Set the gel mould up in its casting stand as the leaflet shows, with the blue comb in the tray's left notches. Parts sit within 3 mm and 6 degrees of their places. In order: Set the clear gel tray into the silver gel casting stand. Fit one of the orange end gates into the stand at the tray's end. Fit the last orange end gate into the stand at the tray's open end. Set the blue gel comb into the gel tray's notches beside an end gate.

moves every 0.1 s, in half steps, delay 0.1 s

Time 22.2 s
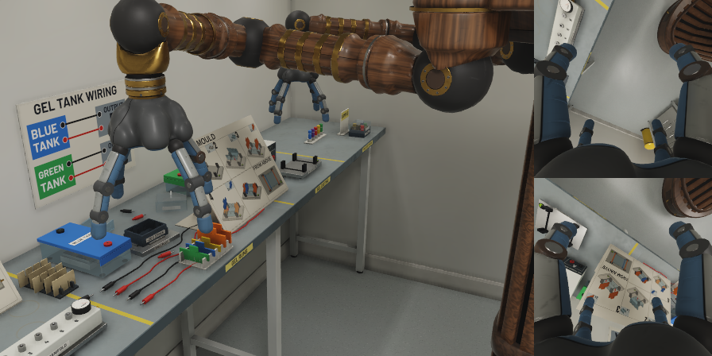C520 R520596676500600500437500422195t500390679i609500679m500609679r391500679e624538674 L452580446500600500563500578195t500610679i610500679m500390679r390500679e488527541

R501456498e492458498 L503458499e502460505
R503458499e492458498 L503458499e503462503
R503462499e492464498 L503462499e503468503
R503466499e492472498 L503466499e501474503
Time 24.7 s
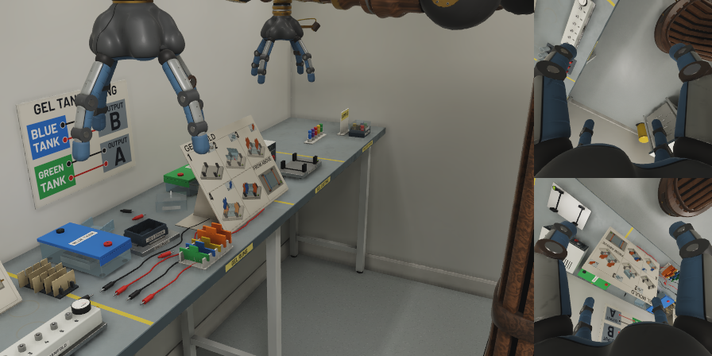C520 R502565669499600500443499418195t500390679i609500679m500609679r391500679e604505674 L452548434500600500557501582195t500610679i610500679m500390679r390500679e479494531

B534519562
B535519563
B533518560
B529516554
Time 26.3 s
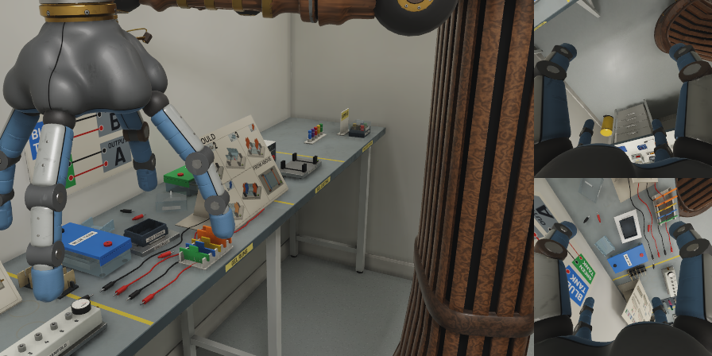C520 R390566590500600500491500400195t500390679i609500679m500609679r391500679e479505645 L461549361501600500509500600195t500610679i610500679m500390679r390500679e440494460

B534503554
B532503550
B528502544
B522501535
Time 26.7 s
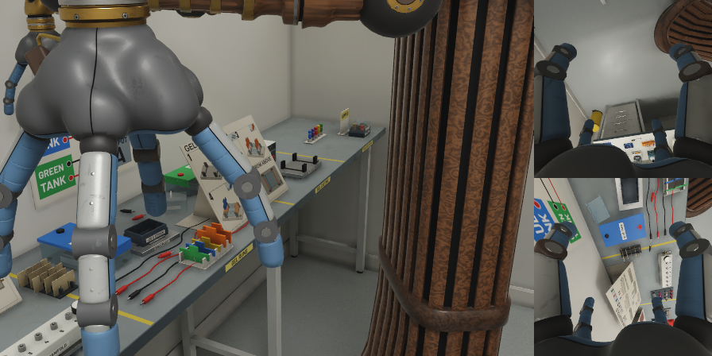C520 R364565557500600500507500400195t500390679i609500679m500609679r391500679e442505628 L473549343500600500492500600195t500610679i610500679m500390679r390500679e434493437

B516501525
B509501514
hold
hold
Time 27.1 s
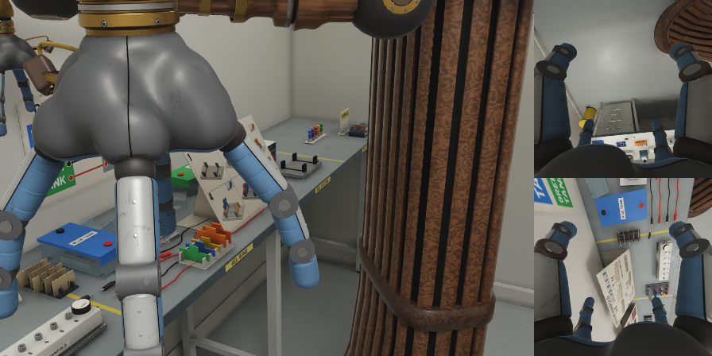C520 R353566539501600501516501401195t500390679i609500679m500609679r391500679e425505616 L478549335500600500484500599195t500610679i610500679m500390679r390500679e433493426

hold
hold
hold
R497502497
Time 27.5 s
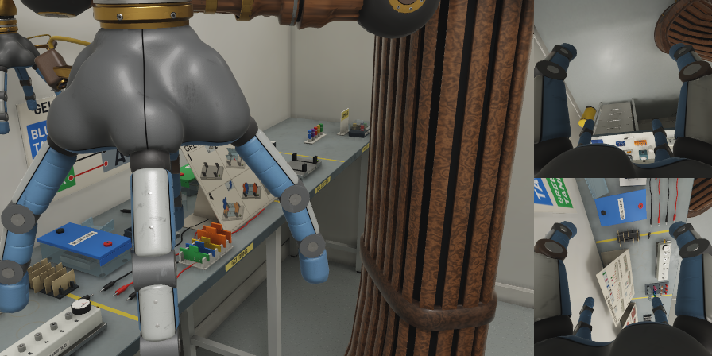C520 R354565540500600500515500401195t500390679i609500679m500609679r391500679e426505616 L480548336500600500484500599195t500610679i610500679m500390679r390500679e433493426

hold
hold
hold
hold
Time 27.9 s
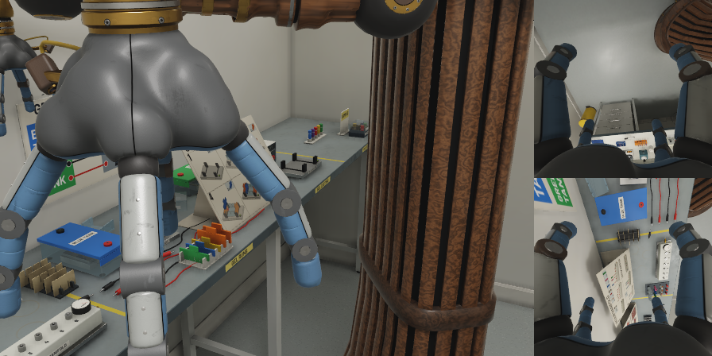C520 R353566540500600500515500401195t500390679i609500679m500609679r391500679e425505616 L479549335500600500484500599195t500610679i610500679m500390679r390500679e433493426

R506506507t500505500i495500500m500495500r505500500
R505516513t500511500i490500500m500490500r510500500
R508524521499498502500t500511500i489500500m500489500r511500500
R512532527499496502500t500509500i489500500m500489500r511500500
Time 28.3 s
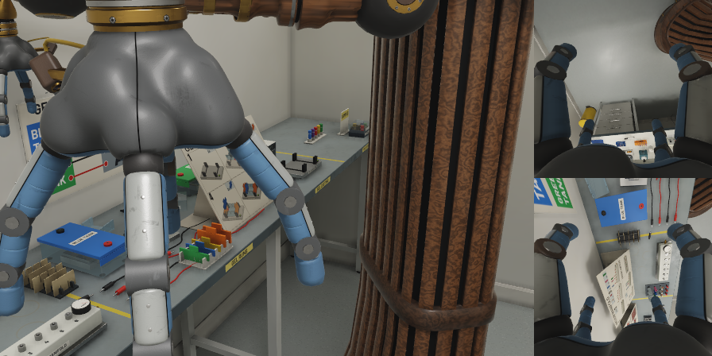C520 R354567541500600500515500401189t500396679i604500679m500604679r396500679e426506617 L479549335500600500484500599195t500610679i610500679m500390679r390500679e433493426

R514540535497496503500t500506500i489500500m500489500r511500500
R516544541497496503500t500505500i489500500m500489500r511500500
R516546542498494504500t500505500i489500500m500489500r511500500e523528531
R515546540498494504500t500507500i489500500m500489500r511500500e524528529
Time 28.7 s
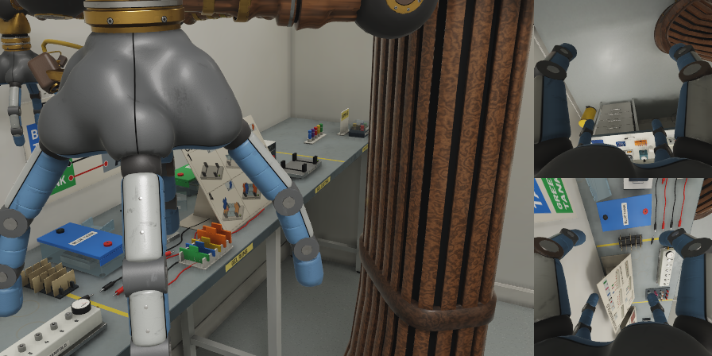C520 R356576549498600498519499402164t500406679i590500679m500590679r410500679e431513625 L479549335500600500484500599195t500610679i610500679m500390679r390500679e433493426

R516548541497494503500t500508500i489500500m500489500r511500500e526528530
R516548541497494503500t500508500i489500500m500489500r511500500
R516546541496494505500t500508500i489500500m500489500r511500500
R516546541496492505500t500509500i489500500m500489500r511500500
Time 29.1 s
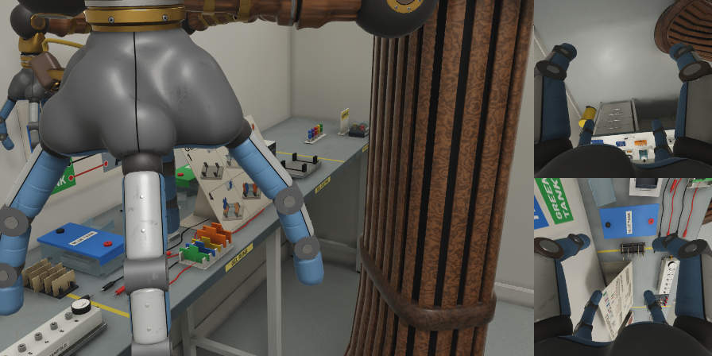C520 R359587558496600496524497403142t500415679i577500679m500577679r423500679e438519633 L479549335500600500484500599195t500610679i610500679m500390679r390500679e433493426

R516548541496492505500t500509500i488500500m500488500r512500500
R516548541496494505500t500509500i488500500m500488500r512500500
R515546540496494505500t500509500i488500500m500488500r512500500
R515546540496492505500t500511500i488500500m500488500r512500500e530526521
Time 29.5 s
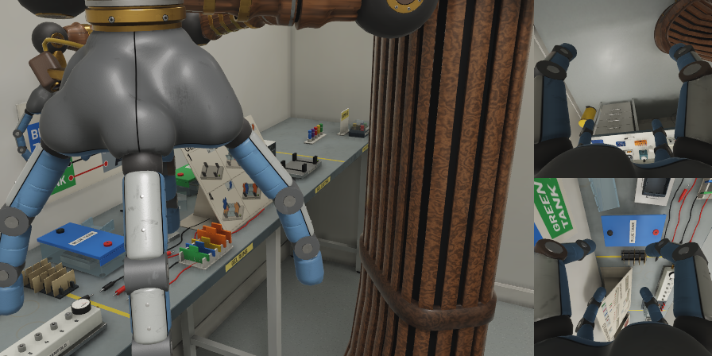C520 R362598567493599492529495405118t500426679i563500679m500563679r437500679e447527641 L479549335500600500484500599195t500610679i610500679m500390679r390500679e433493426

R517548539497492503500t500512500i487500500m500487500r513500500e530520521
R516546541497492503500t500512500i487500500m500487500r513500500e533524520
R515546540496494505500t500513500i487500500m500487500r513500500 L503500499
R516548541496494505500t500513500i487500500m500487500r513500500
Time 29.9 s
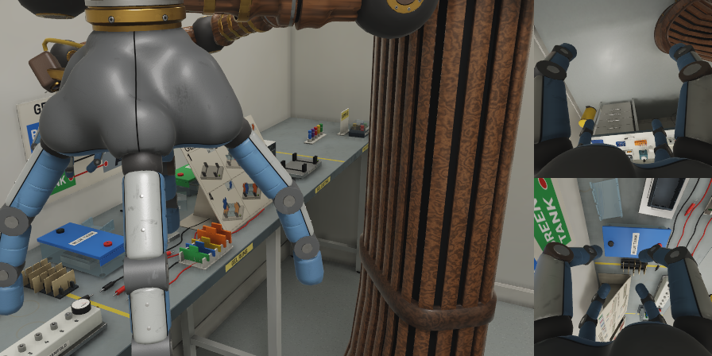C520 R365609576491599488535492407089t500440679i549500679m500549679r451500679e455532646 L479549335500600500484500599195t500610679i610500679m500390679r390500679e433493426

R516546541496492505500t500513499i487500499m500487499r513500499
R515546540496492505500t500513499i486500499m500486499r514500499
R515548538498494504500t500513500i488500500m500487500r513500500
R515548538498494504500t500512500i495500500m500495500r505500500
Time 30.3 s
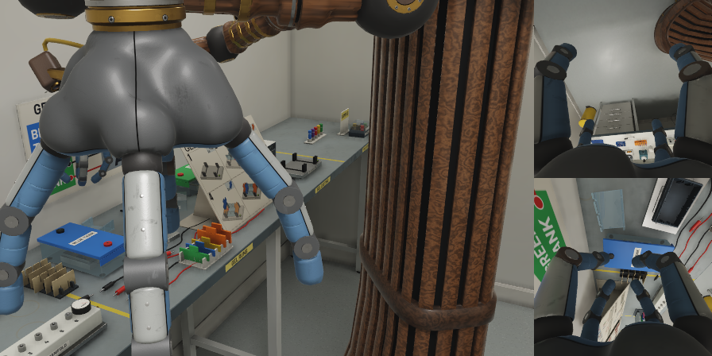C520 R368620585489598484541490409057t500457679i533500679m500533679r467500679e465540651 L479549336500600500484500599195t500610679i610500679m500390679r390500679e433493426

R515548538497494503500t500511500i495500500m500495500r505500500e528522506
R515548538497494503500t500503500i497500499m500497499r503500499e526520505
R515548538497496503500t500502498i492500497m500492497r508500497e523524502
R514548535497496503500t500502500i499500500m500499500r501500500e522524501
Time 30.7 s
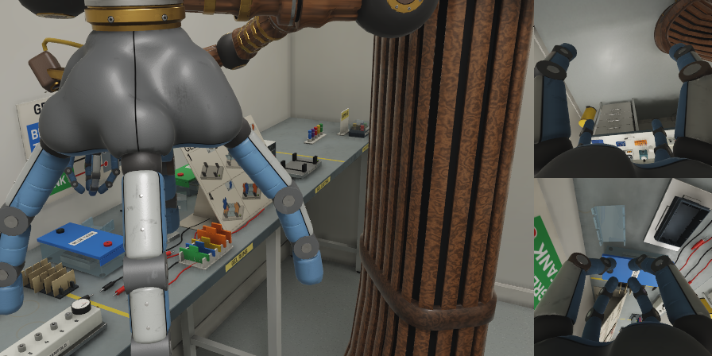C520 R371632594488597481546489412036t500470679i526500679m500526679r474500679e472545653 L479549336500600500484500599195t500610679i610500679m500390679r390500679e433493426

R513544530t500504501
R510538522499498502500t500503501
R507532514t500500499i501500500m500501500r499500500
R505526504499498502500t500503500i501500500m500501500r499500500
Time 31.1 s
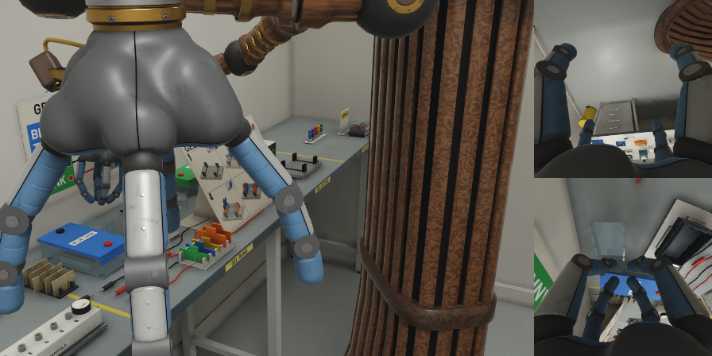C520 R373642601487597479548487413032t500473679i524500679m500524679r476500679e477550653 L479549336500600500484500599195t500610679i610500679m500390679r390500679e433493426

R504520500
R503512499502500501500
R503506499t500501500
R503502499
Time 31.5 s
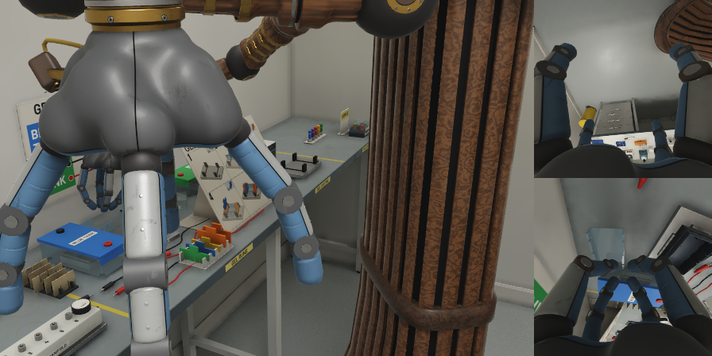C520 R373647602486597478549488414030t500475679i525500679m500525679r475500679e478553652 L479549336500600500484500599195t500610679i610500679m500390679r390500679e433493426

hold
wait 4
R503496497
hold
hold
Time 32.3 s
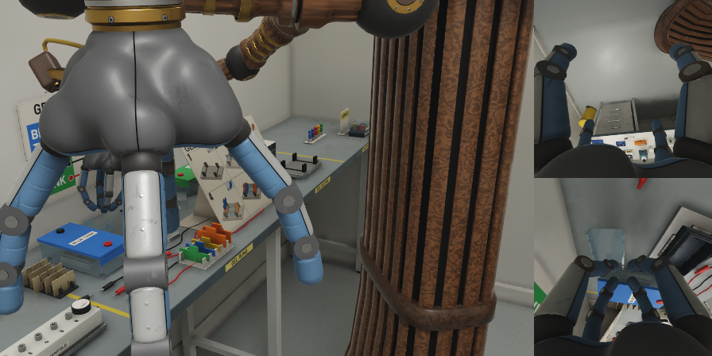C520 R373648601486597479549488413030t500476679i525500679m500525679r475500679e478553652 L479549336500600500484500599195t500610679i610500679m500390679r390500679e433493426

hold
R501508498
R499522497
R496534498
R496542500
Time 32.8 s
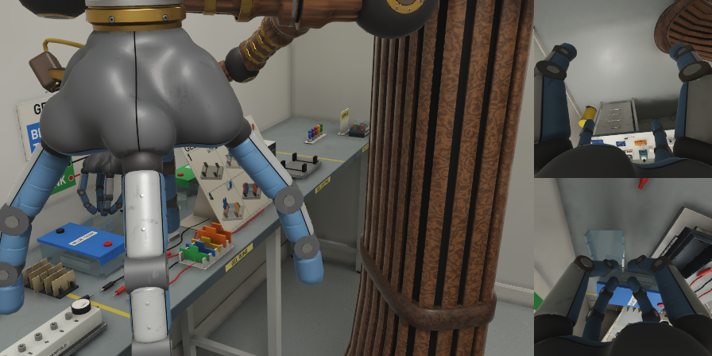C520 R373651601486597479549488414030t500476679i525500679m500525679r475500679e478554651 L479549336500600500484500599195t500610679i610500679m500390679r390500679e433493426

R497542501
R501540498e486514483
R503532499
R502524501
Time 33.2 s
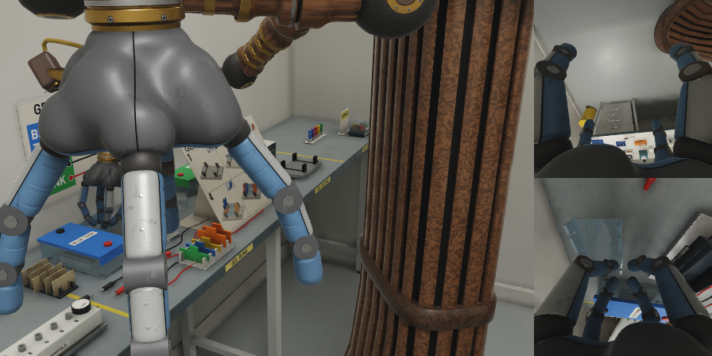C520 R372661601487597479549488414030t500475679i525500679m500525679r475500679e476558647 L479549336500600500484500599195t500610679i610500679m500390679r390500679e433493426

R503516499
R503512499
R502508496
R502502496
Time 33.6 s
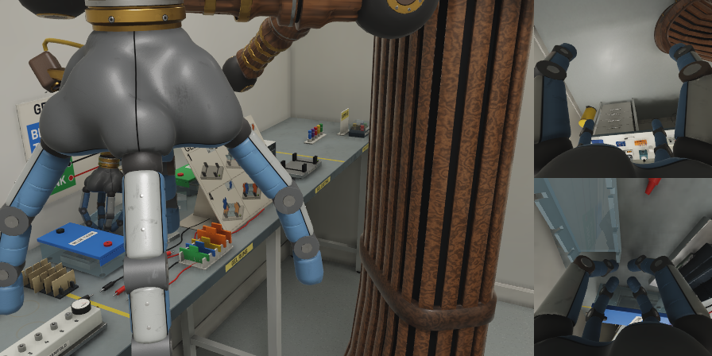C520 R372665602486597479549488413030t500475679i525500679m500525679r475500679e476560646 L479549336500600500484500599195t500610679i610500679m500390679r390500679e433493426

R503498499
hold
R503498499
hold
R503496499
R503484499
R503470499
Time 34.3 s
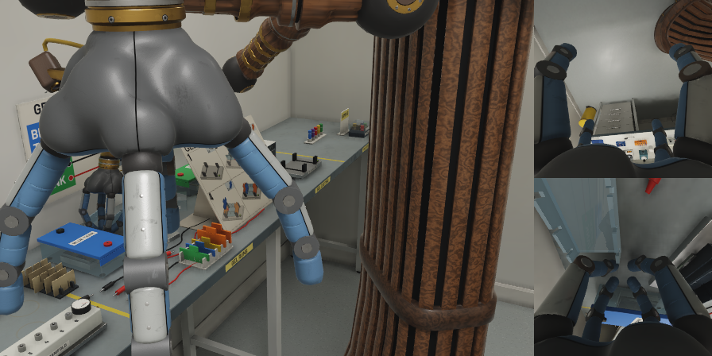C520 R372665602486597479549488413030t500475679i525500679m500525679r475500679e476561645 L479549336500600500484500599195t500610679i610500679m500390679r390500679e433493426

R502454501500498500500
R503444508
R507442532500498500500
R513450552500496500500e510466527
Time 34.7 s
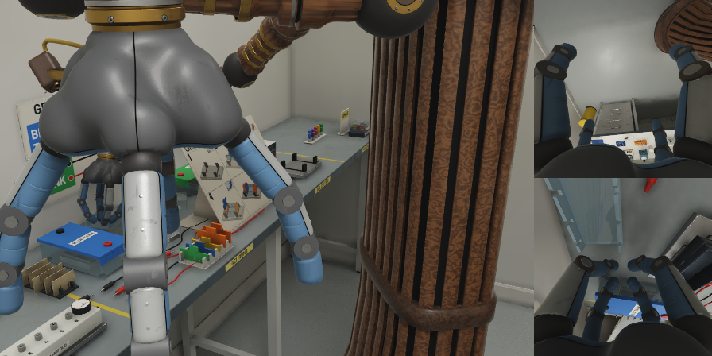C520 R372656603486597479549488414030t500475679i525500679m500525679r475500679e477557649 L479549336500600500484500599195t500610679i610500679m500390679r390500679e433493426

R513464561498494499500
R513480559
R510490549501498498500
R508494539501498498500
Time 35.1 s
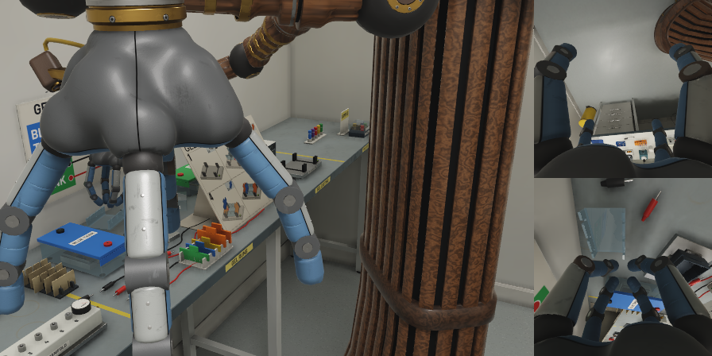C520 R374649615487597478552488415030t500475679i525500679m500525679r475500679e481551654 L479549336500600500484500599195t500610679i610500679m500390679r390500679e433493426

R505496527500498500500
R507496519
R506496511
R504498506
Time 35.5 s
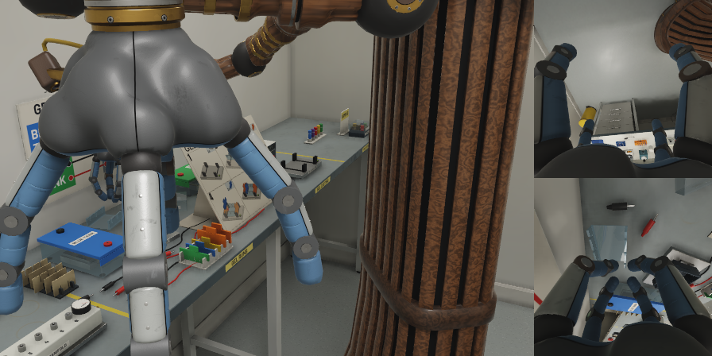C520 R375648622488597478553487416030t500475679i525500679m500525679r475500679e483551655 L479549336500600500484500599195t500610679i610500679m500390679r390500679e433493426

hold
hold
hold
R503508499
R503520499499500497500
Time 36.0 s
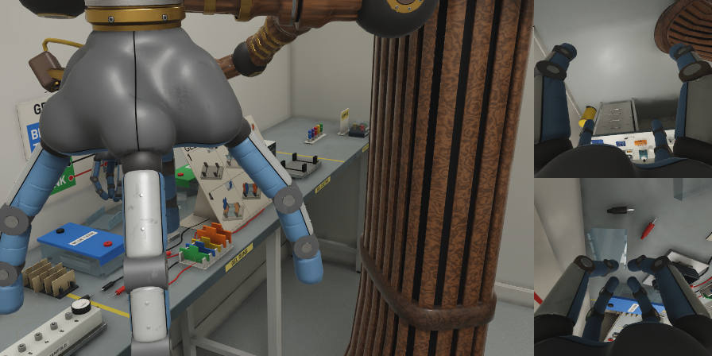C520 R375648623488597478553487416030t500475679i525500679m500525679r475500679e484551656 L479549336500600500484500599195t500610679i610500679m500390679r390500679e433493426

R502532496499500493500
R501540498499502493500e466510478
R499542497499502493500
R500538500
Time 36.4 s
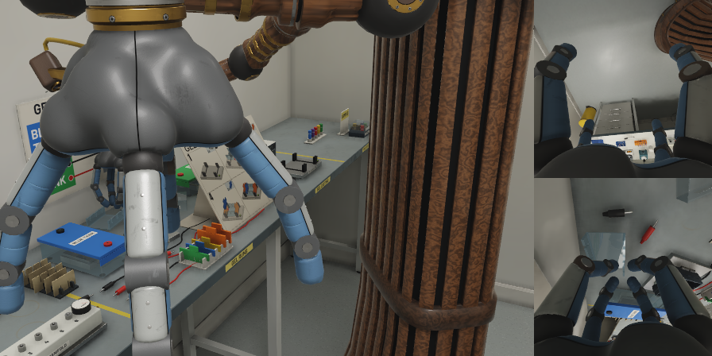C520 R375656623492597477552484416030t500475679i525500679m500525679r475500679e480553652 L479549336500600500484500599195t500610679i610500679m500390679r390500679e433493426

R503532497501500498500
R504524500
R503516499
R502510496
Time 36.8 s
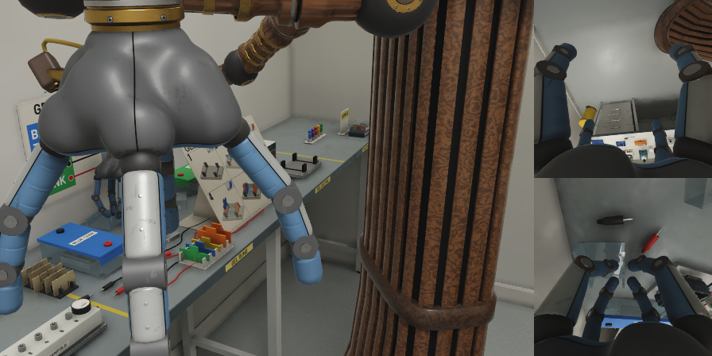C520 R375663623494597477551483416030t500475679i525500679m500525679r475500679e477556649 L479549336500600500484500599195t500610679i610500679m500390679r390500679e433493426

R502506496
R503502499
hold
hold
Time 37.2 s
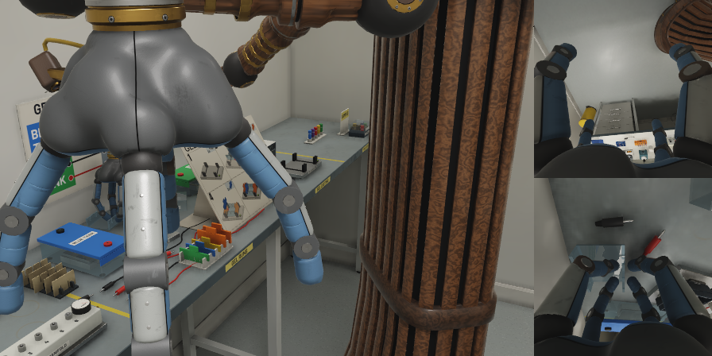C520 R375666623494597477551483416030t500475679i525500679m500525679r475500679e476557648 L479549336500600500484500599195t500610679i610500679m500390679r390500679e433493426

hold
Rt500505500i495500500m500495500r505500500
hold
R501498498t500505500i495500500m500495500r505500500
Rt500505500i495500500m500495500r505500500
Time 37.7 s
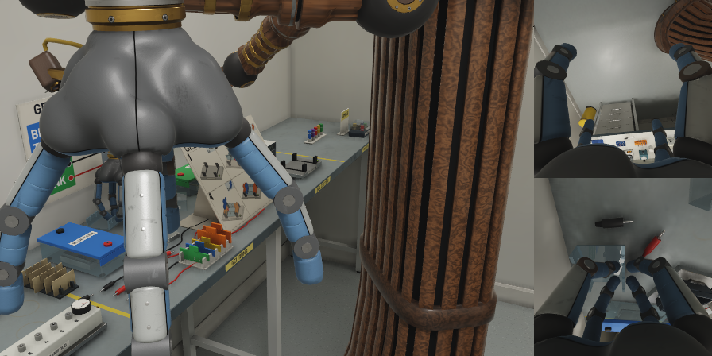C520 R375666623494597477551483416022t500480679i521500679m500521679r479500679e477557648 L479549336500600500484500599195t500610679i610500679m500390679r390500679e433493426

Rt500505500i495500500m500495500r505500500
Rt500505500i495500500m500495500r505500500
Rt500506500i494500500m500494500r506500500
Rt500501500i494500500m500497500r506500500
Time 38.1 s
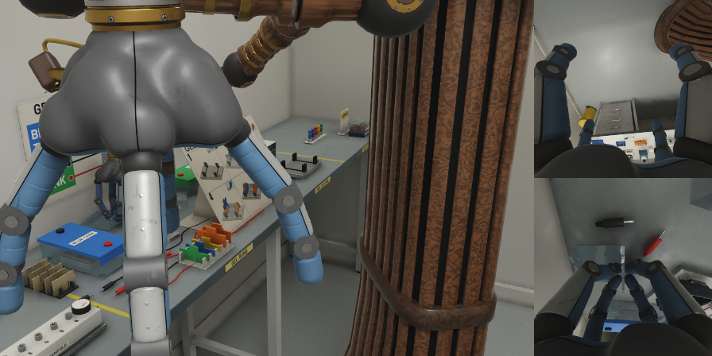C520 R375666623494597477551483416012t500485679i517500679m500517679r484500679e476557648 L479549336500600500484500599195t500610679i610500679m500390679r390500679e433493426

Rt500502499i497500499m500497499r502500499
Rt500506496i492499495m500492495r507500495
Rt500510494i487499491m499486492r512501492
Rt500511493i485499490m499485490r515501491
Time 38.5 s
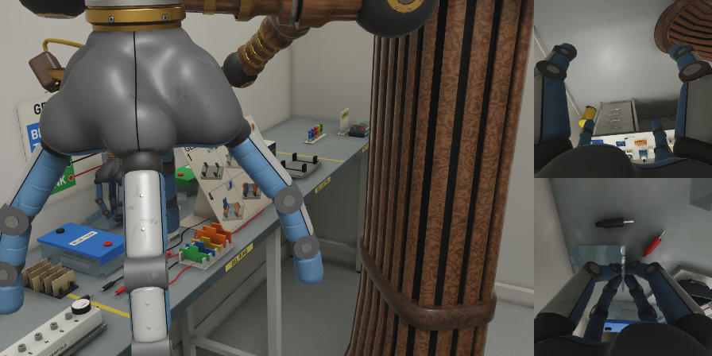C520 R375666623494597477551483416008t500486679i514501679m501514679r486499679e476557648 L479549336500600500484500599195t500610679i610500679m500390679r390500679e433493426

Rt500510494i486498491m498486491r513502492
Rm498487492
Ri487497492
hold
hold
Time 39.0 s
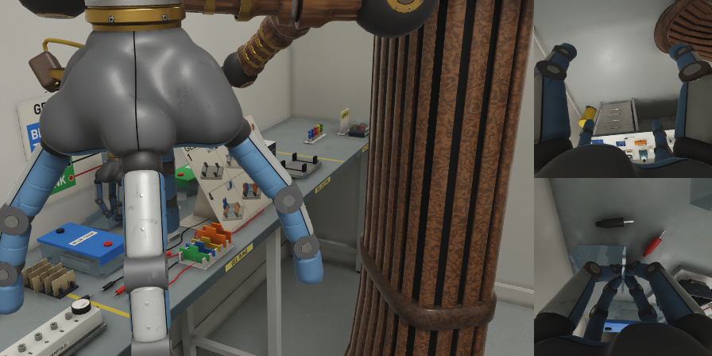C520 R375666623494597477551483416006t500488678i514502678m501513678r487499678e476557648 L479549336500600500484500599195t500610679i610500679m500390679r390500679e433493426

R503488499
R503478499i487496492
R503466499
R503456497
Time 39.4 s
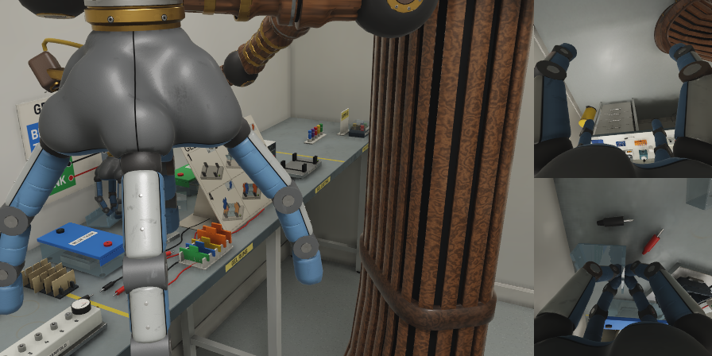C520 R375663623494597477551483416006t500488678i514501678m501513678r487499678e477557649 L479549336500600500484500599195t500610679i610500679m500390679r390500679e433493426

R503442497e496470518
R501426498503498499500
R501408498505498498500i487495493m497487493r512503493
R502396496505498498500
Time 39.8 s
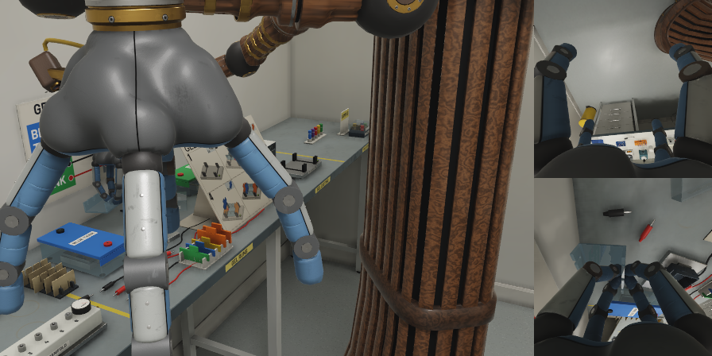C520 R375649623494598479552485416006t500488678i514501678m501513678r487499678e478550653 L479549336500600500484500599195t500610679i610500679m500390679r390500679e433493426

R503390497505496498500e489438524
R503390497508496497500e484432521
R501390498510496498500i486494492r512504493e480434515
R501392498508496497500e482438511
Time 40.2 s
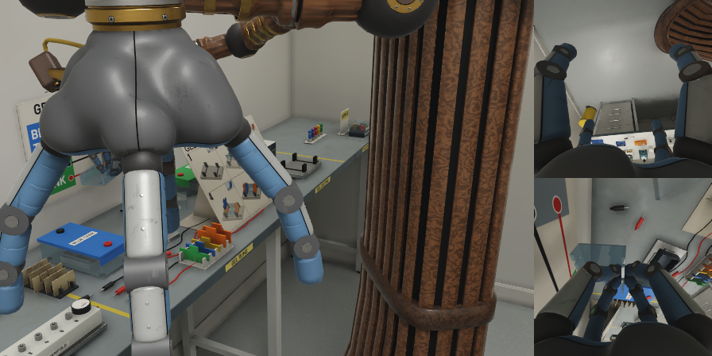C520 R375625623496599485553489416006t500487678i514501678m501513678r487499678e478537659 L479549336500600500484500599195t500610679i610500679m500390679r390500679e433493426

R503390499508498497500e480434510
R506392501511498496500
R513394510511496496500
R524398520508496497500e501436512
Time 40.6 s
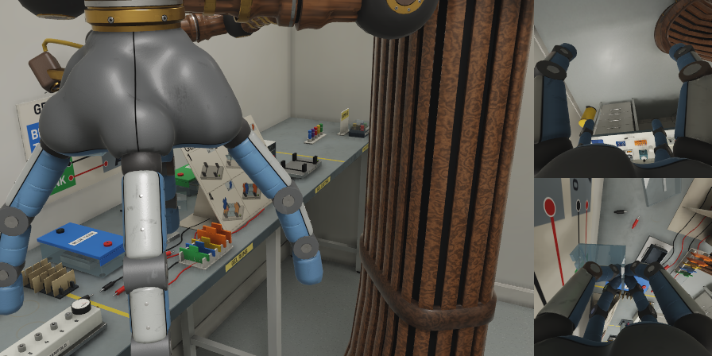C520 R376602624498600492555495417006t500487678i514501678m501513678r487499678e477522663 L479549336500600500484500599195t500610679i610500679m500390679r390500679e433494426

R539410536507496499500
R548426549507496499500i487493492m496487493r512505493
R549452551505498498500
R543474544503500497500
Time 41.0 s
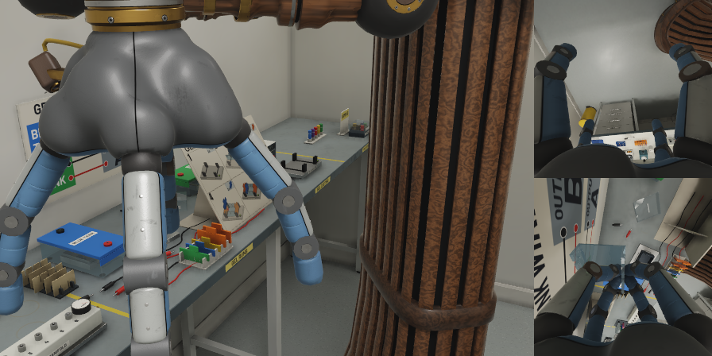C520 R384584633499600498557499418006t500487678i514501678m501513678r487499678e483510668 L479549336500600500484500599195t500610679i610500679m500390679r390500679e433493426

R534488531e526488510
R522494519
R512498508
hold
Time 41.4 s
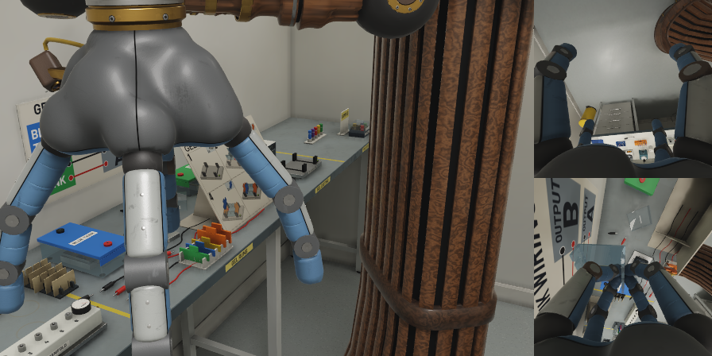C520 R391582640500600499557499418006t500487678i514501678m501513678r487499678e491507671 L479549336500600500484500599195t500610679i610500679m500390679r390500679e433493426

Ri487492492
R503496499
R504496500502500501500
hold
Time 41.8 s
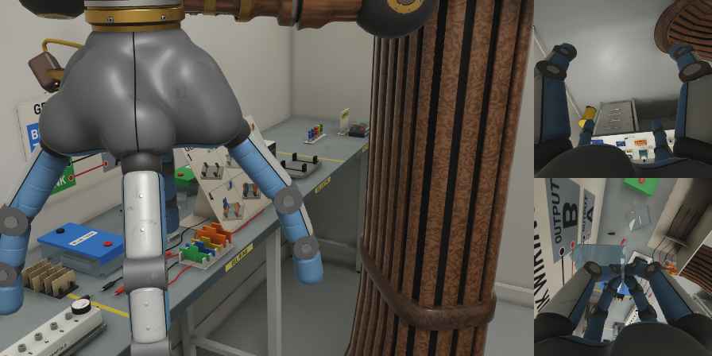C520 R391582640500600499557499418006t500487678i514501678m501513678r487499678e491507671 L479549336500600500484500599195t500610679i610500679m500390679r390500679e433493426

B498498496
B493493485
B485486470
B478480456
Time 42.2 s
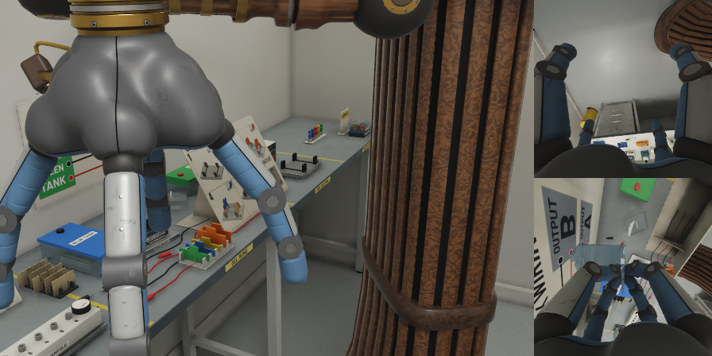C520 R396582646501600501555500416006t500487678i514501678m501513678r487499678e495507674 L474550339500600501488500599195t500610679i610500679m500390679r390500679e432493430

B472475444
B468472436
Rt501510495i487492492m495488493r512506493 B465470433
B466471434
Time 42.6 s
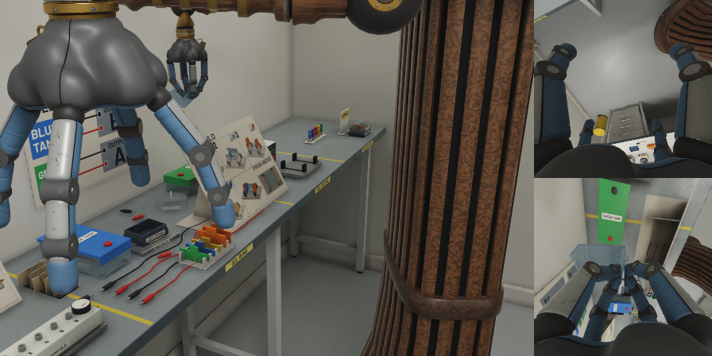C520 R436582687500600500539500408006t500487678i514501678m501513678r487499678e535507693 L458548371500600500505500600195t500610679i610500679m500390679r390500679e431493463

B469474439
B474478447
B481483459
B488489474
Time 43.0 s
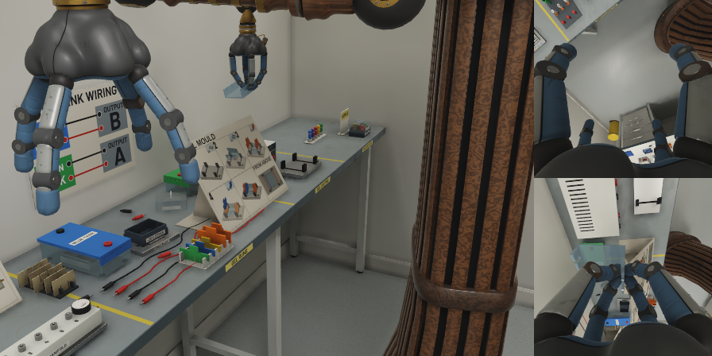C520 R482582717500600499522500402006t500487679i514500678m501513678r487499678e582507706 L447548402500600500523500597195t500610679i610500679m500390679r390500679e438494500

B495496489
hold
hold
hold
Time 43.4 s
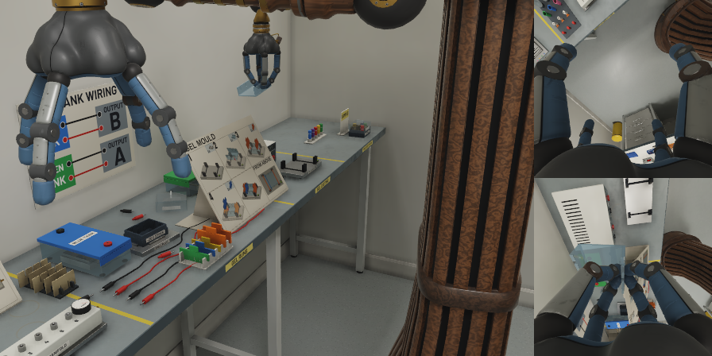C520 R489582721500600500519500402006t500487679i514500678m501513678r487499678e593507708 L444549407500600500526500597195t500610679i610500679m500390679r390500679e440494509

hold
hold
Rt501510494m494488493r512507493
hold
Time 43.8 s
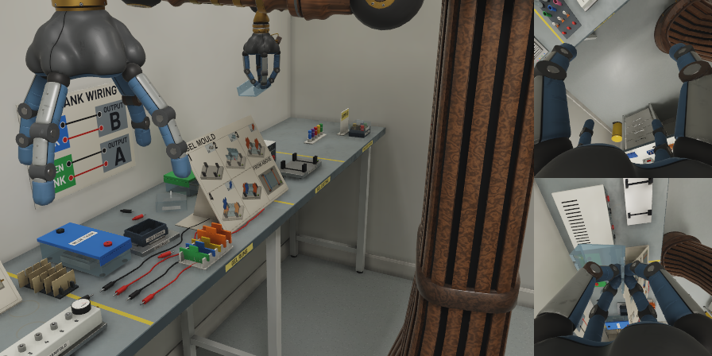C520 R490582721500600500518500402006t500487679i514500678m501513678r487499678e594507708 L445548408500600500526500597195t500610679i610500679m500390679r390500679e440493509

hold
hold
R511510501
R523526506497500501500
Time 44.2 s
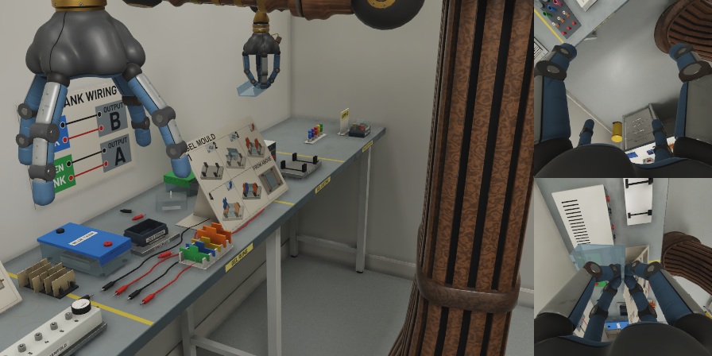C520 R489582721500600500519500402006t500487679i514501678m501513678r487499678e594507708 L445549407500600500526500597195t500610679i610500679m500390679r390500679e440494509

R536542512495498502500
R545554517495498502500
R553568520493496501500e531538490
R560578523490496502500t501511494m493488493e535544487
